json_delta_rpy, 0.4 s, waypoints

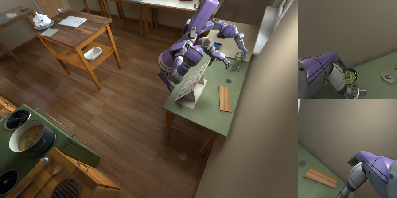R 359 -307 383, 17 0 -98, 98 0 17, 96, tips 15 -12 123, 21 106 124, 4 106 125, -13 107 122. L 588 198 113, -7 -42 -91, -98 18 0, 37, tips 15 -8 124, 15 -75 126, 7 -45 62, -11 -43 56. Base. Camera 263 -1229 1119, -30 51 -81, 91 40 -8

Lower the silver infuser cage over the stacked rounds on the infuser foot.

{"right": {"position": {"x": -0.4, "y": 0.5, "z": -0.1}, "rotation": {"roll": -0.2, "pitch": 0.1, "yaw": 0.0}}, "left": {"position": {"x": -0.2, "y": 0.2, "z": 0.9}, "grip": 0.57, "thumb": {"thumb_x": -0.1, "thumb_y": 14.8, "thumb_z": 0.3}, "index": {"index_x": 0.1, "index_y": -26.0, "index_z": -0.6}, "middle": {"middle_x": 0.0, "middle_y": 2.2, "middle_z": 8.3}, "ring": {"ring_x": 1.0, "ring_y": 1.0, "ring_z": 5.0}}, "base": {"forward": 0.0, "left": 0.3, "turn_left": 0.0}}
